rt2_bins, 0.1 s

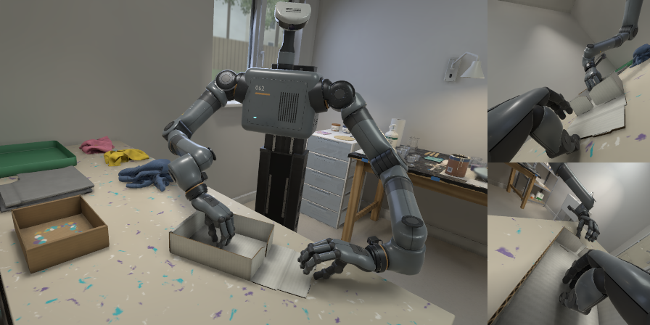R 530 -11 21, 3 10 -100, 10 99 10, 15, tips 16 31 123, 25 63 125, 6 63 124, -14 63 121. L 554 256 30, 25 -66 -71, -35 62 -70, 42, tips 18 -22 123, 27 -81 125, 6 -81 124, -16 -81 121. Base. Camera 1173 292 482, -89 -34 -31, -38 92 7

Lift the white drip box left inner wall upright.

0 128 128 128 128 128 128 170 128 128 128 128 128 128 128 128 128 128 128 128 128 124 128 128 128 128 107 128 130 128 128 128 128 128 128 128 128 128 128 128 128 128
